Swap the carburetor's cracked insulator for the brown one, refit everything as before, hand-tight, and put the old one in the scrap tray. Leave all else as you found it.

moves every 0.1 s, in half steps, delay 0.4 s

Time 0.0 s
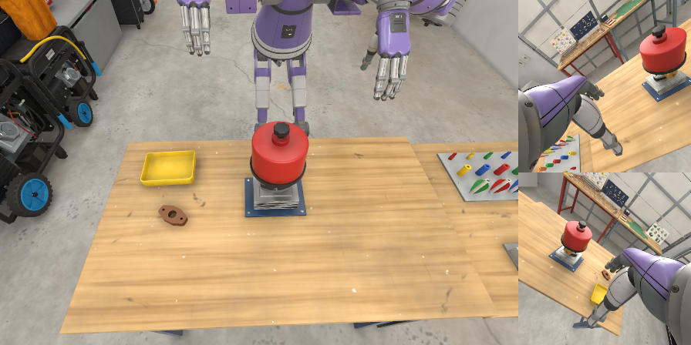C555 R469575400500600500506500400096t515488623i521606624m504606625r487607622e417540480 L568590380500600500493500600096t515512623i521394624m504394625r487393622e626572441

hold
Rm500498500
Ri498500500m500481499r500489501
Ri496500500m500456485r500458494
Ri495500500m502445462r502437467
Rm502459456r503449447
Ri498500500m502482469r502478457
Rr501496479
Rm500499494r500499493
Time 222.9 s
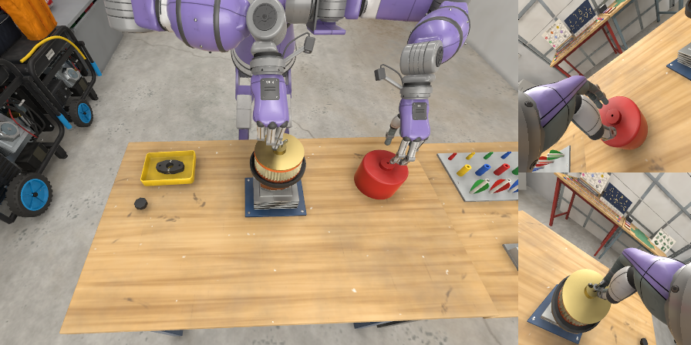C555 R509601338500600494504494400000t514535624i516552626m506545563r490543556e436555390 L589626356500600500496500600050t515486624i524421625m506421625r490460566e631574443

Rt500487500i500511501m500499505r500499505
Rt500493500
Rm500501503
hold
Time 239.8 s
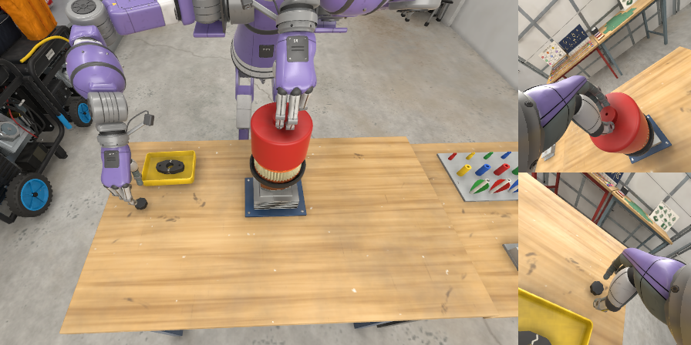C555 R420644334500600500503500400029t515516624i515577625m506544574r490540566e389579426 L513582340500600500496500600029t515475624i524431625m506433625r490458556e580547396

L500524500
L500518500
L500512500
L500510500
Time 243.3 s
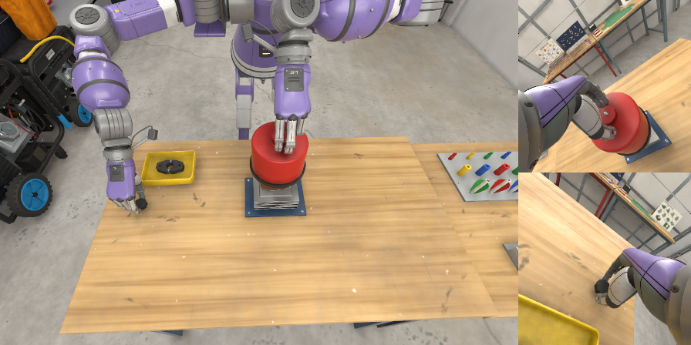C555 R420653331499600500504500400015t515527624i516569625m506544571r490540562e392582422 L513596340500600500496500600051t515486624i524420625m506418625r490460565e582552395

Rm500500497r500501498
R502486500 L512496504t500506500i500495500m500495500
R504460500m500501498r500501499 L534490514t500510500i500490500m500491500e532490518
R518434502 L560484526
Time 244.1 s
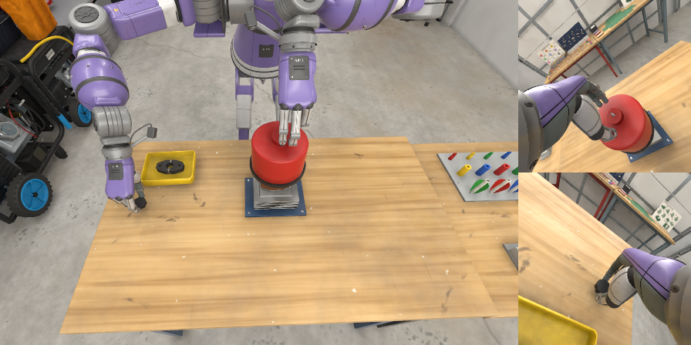C555 R420650331499600500504500400015t515527624i515569625m506544563r490542557e391581422 L516590341500600500496500600060t515490624i524415625m506416625r490460566e584550397

R596432510e524476464 L602510544
R594430510e526474462 L598510542
R594434510e532466462 L596514540
R596430508 L586510536
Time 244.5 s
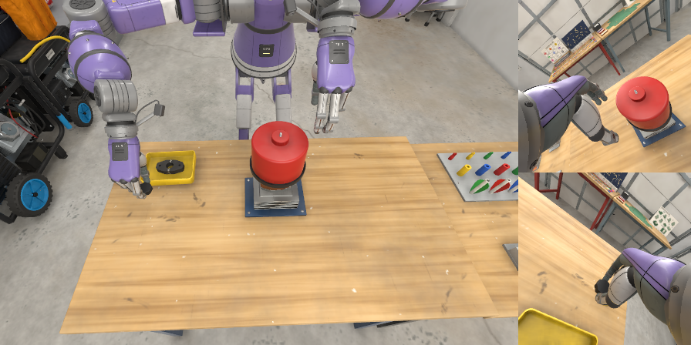C555 R432633332499600499504499400015t515527624i515569625m506545563r490542556e392576421 L534588349500600500496500600070t515495624i524410625m506411625r490460566e601550406

R594432510 L564510528
R592432510 L538506516
R592434510 L516504506
R594430508500500498500e562454458
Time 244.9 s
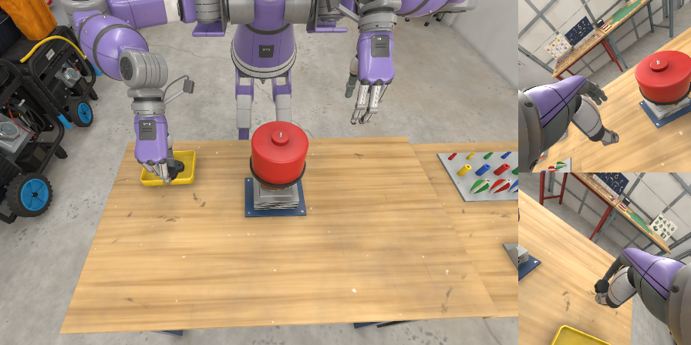C555 R451619334499600499504499400015t515527624i515569625m506545563r490542556e398570413 L555590358500600500496500600070t515495624i524410625m506411625r490460566e618557421

R596430508e566450462 L500500500500500500500
R592432510
R592434510
R594432510
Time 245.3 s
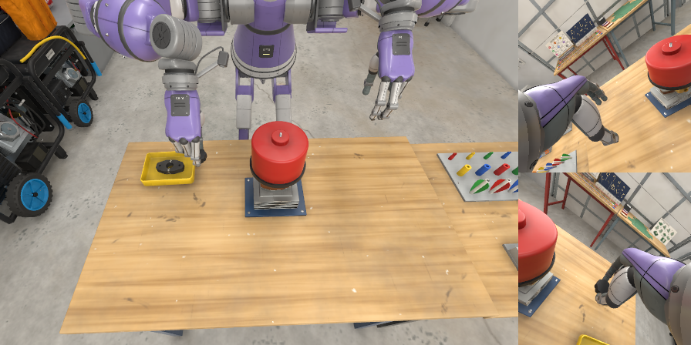C555 R470605336499600499504500400015t515527624i515569625m506545563r490542556e407563404 L564591362500600500496500600070t515495624i524410625m506411625r490460566e624561429

R596430510
R588450508e578460484
R582484508
R560516506
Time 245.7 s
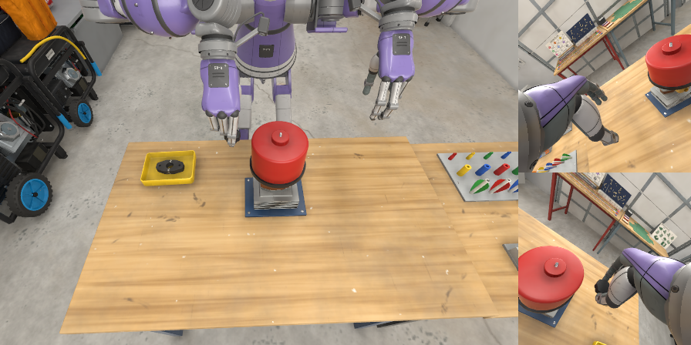C555 R490591338500600500504500400015t515527624i515569625m506545563r490542556e421553397 L564591362500600500496500600070t515495624i524410625m506411625r490460566e624561429

R530538502
R506534500
hold
R500504500
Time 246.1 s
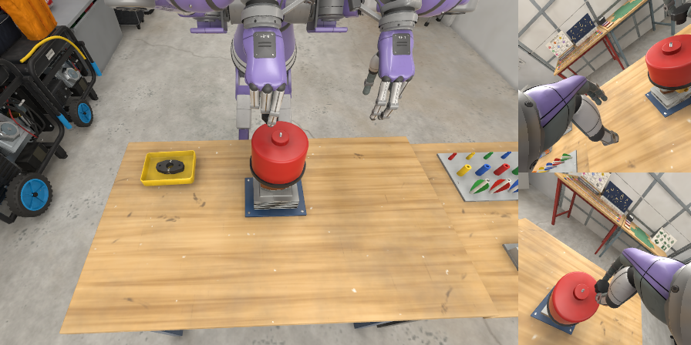C555 R508581340500600500504500400015t515527624i515569625m506545563r490542556e438546393 L564591362500600500496500600070t515495624i524410625m506411625r490460566e624560429

hold
hold
R500504500
R500506502498500498500t500513497i502486497r500501499
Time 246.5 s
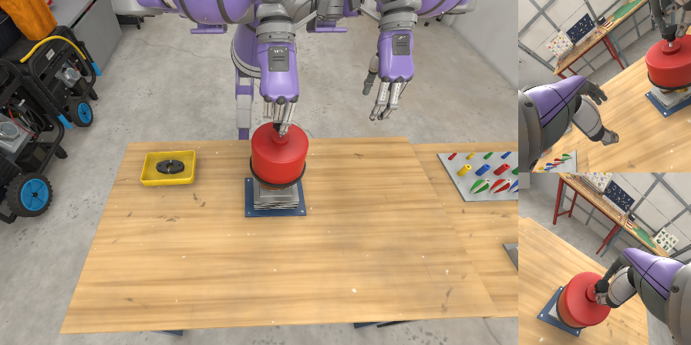C555 R512587340500600500504500400015t515527624i515569625m506545563r490542556e440548391 L564591362500600500496500600070t515495624i524410625m506411625r490460566e624560429

R500510500
R500510500
R500510500
R500510500
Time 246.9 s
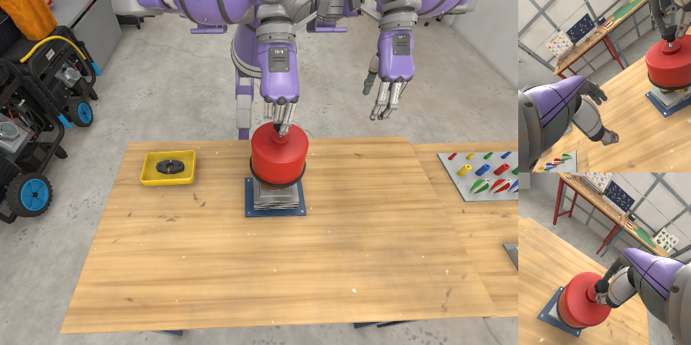C555 R512587340500600500504500400015t515527624i515569625m506545563r490542556e440548391 L564591362500600500496500600070t515495624i524410625m506411625r490460566e624560429

hold
hold
hold
R500502500t501510498i501490498
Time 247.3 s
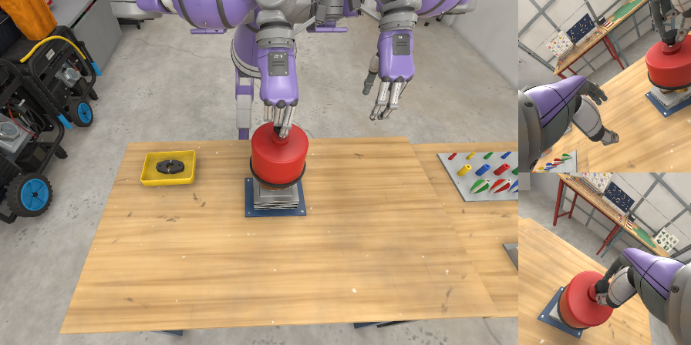C555 R512589340501600499504499400015t514527624i515569625m506545563r490543556e439549391 L564591362500600500496500600070t515495624i524410625m506411625r490460566e624560429

Rt500503499i500497499
Rt500499500i500501500
Rt500499500i500501500
Rt500498500i500502500
Rt500498500i500502500
Rt500498500i500502500
Rt500497500i500501500m500499502r500499502
R496500500t501498500i500499500m500499506r500498506
R478500498502500502500i500499500m500498507r500497506
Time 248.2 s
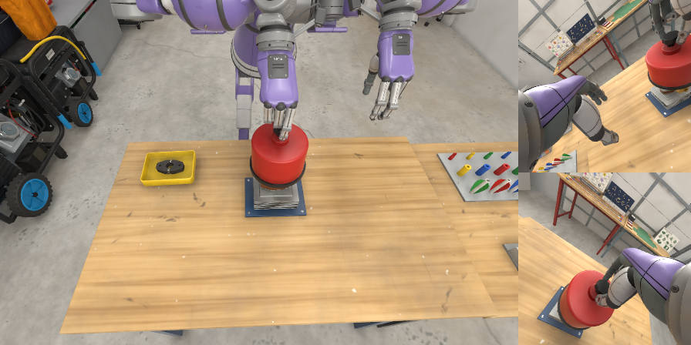C555 R512590340501600499504499400018t514525624i515571625m506545563r490543556e439550391 L564591362500600500496500600070t515495624i524410625m506411625r490460566e624560429

R460500492m500499507r500498506
R464500476m500500505r500499505e482500506
R488500464502500500500m500501504
R524500476
R550500494r500500501
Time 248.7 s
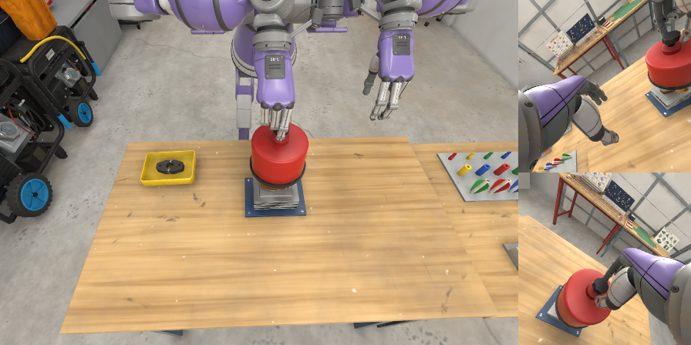C555 R511590340500600499504499400021t514522624i515572625m506543568r490541561e438550391 L564591362500600500496500600070t515495624i524410625m506411625r490460566e624560429

R562500502t502500500
R568500508t510502501
R552500538t517509501
R518500562t515515500e494482508
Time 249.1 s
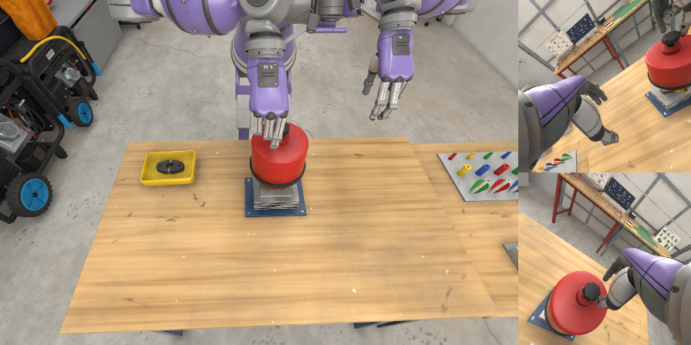C555 R509590335500600501504501400022t509521624i515572625m506543574r490540565e438551391 L564591362500600500496500600070t515495624i524410625m506411625r490460566e624561429

R474500552t503505500
R446498520t498500500
R436502500t496498500
R428504490i498496500
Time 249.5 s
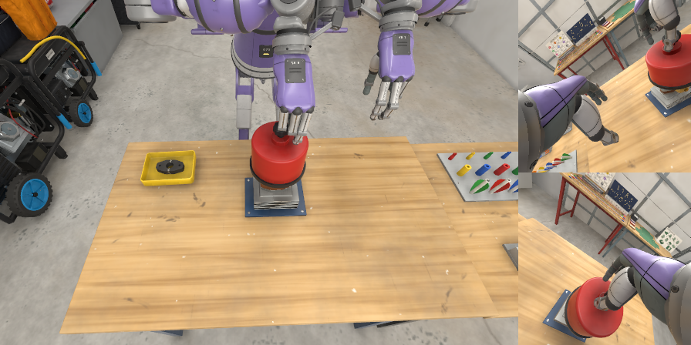C555 R519590340500600501505501400023t516520625i515572625m506543574r490540566e447550389 L565591361500600500496500600070t515495624i524410625m506411625r490460566e624561429

R448502466i498487499
R488498438i499489499e516506492
R528500446i499498499e542500486
R552502480i500501500e552496486
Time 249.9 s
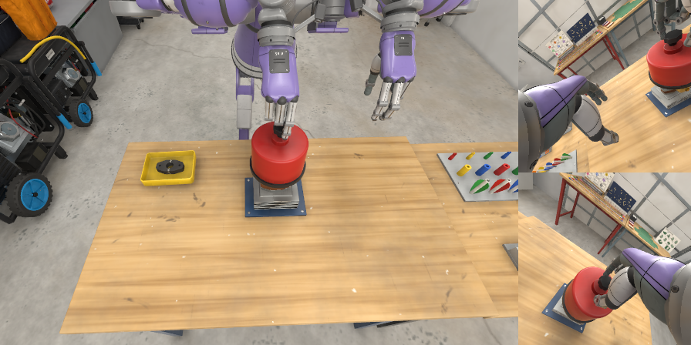C555 R510590343500600500505500400026t516522624i516583626m506544574r490540566e438549391 L565591361500600500496500600070t515495624i524410625m506411625r490460566e624561429

R562502500e556494488
R566500508t510504500
R550500536t515510501
R518502562t513515500
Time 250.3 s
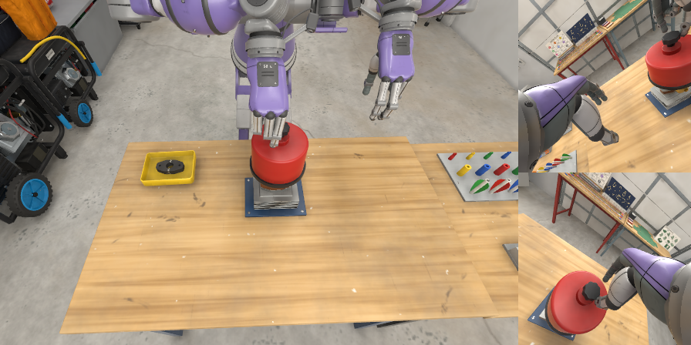C555 R509590335500600501504501400023t510519624i515571625m506544574r490540566e438550391 L564591361500600500496500600070t515495624i524410625m506411625r490460566e624560429

R474500552t502504500
R446498520t498500500
R438500500t496498500
R428502490e442502518
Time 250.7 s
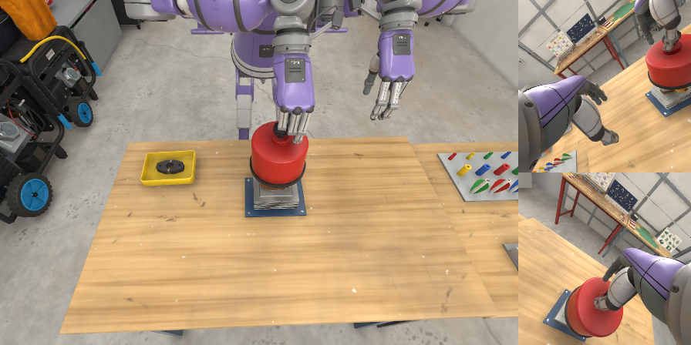C555 R519590340500600501504501400022t516520624i515572625m506544574r490540566e446549389 L565591361500600500496500600070t515495624i524410625m506411625r490460566e624561429

R450502466i497486499
R488500438i499489499
R530504448i500498500
R552502480i500501500
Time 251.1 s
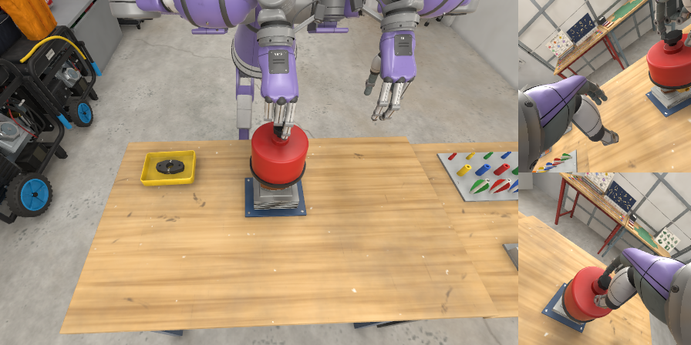C555 R510590344500600500505500400026t516522624i516583626m506544574r490540566e438550391 L565591361500600500496500600070t515495624i524410625m506411625r490460566e624561429

R562498500
R566500508t510504500i500501500e554490492
R552500536t516510501
R518500562t514515500
